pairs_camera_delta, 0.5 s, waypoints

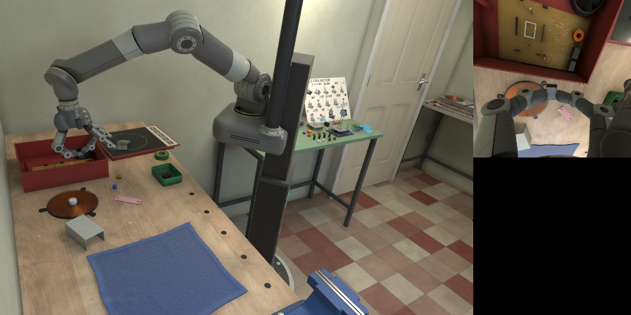R -546 -14 1224, -4 85 52, 73 -32 60, 12, tips 0 -20 158, 30 126 155, 0 16 160, -30 111 168. Base. Camera 1615, 12 -88 -46

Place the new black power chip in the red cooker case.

position x=-103 y=-16 z=+43 rotation rx=-1.0 ry=+7.4 rz=+4.1 grip=-12 thumb thumb_x=+0 thumb_y=+5 thumb_z=-3 index index_x=+0 index_y=+0 index_z=+0 middle middle_x=+0 middle_y=-8 middle_z=-4 ring ring_x=+0 ring_y=+6 ring_z=-5 | base forward=+0 left=+0 turn_left=+0.0
